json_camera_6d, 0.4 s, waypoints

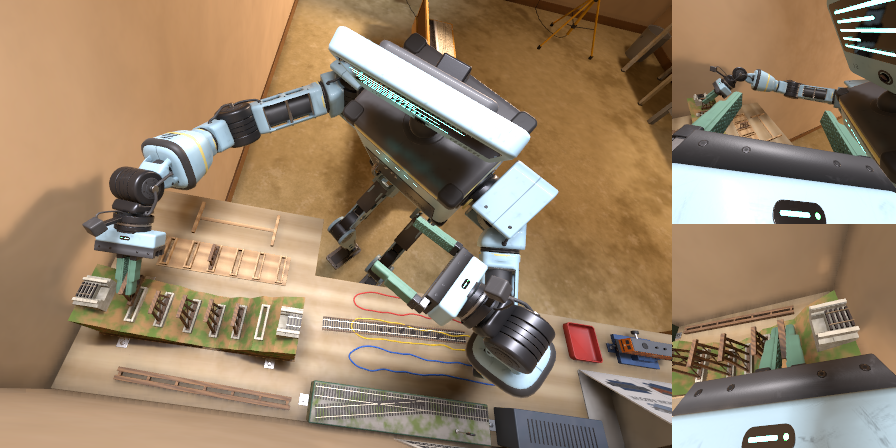R -425 129 643, -17 98 9, -98 -16 -7, 7. L 106 36 511, -74 -61 28, 66 -56 50, 110. Base. Camera 837, 15 -47 -87
{"right": {"position": [-0.425, 0.129, 0.643], "rotation": [0.054, 0.104, -0.993, -0.984, -0.162, -0.071], "gripper": 0.007}, "left": {"position": [0.106, 0.036, 0.511], "rotation": [0.153, -0.556, -0.817, 0.656, -0.561, 0.505], "gripper": 0.110}, "base": [0.000, 0.000, 0.000]}

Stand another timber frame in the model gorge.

{"right": {"position": [-0.433, 0.155, 0.646], "rotation": [0.055, 0.103, -0.993, -0.982, -0.172, -0.072], "gripper": 0.000}, "left": {"position": [0.107, 0.035, 0.511], "rotation": [0.153, -0.556, -0.817, 0.657, -0.561, 0.505], "gripper": 0.110}, "base": [0.000, 0.000, 0.000]}
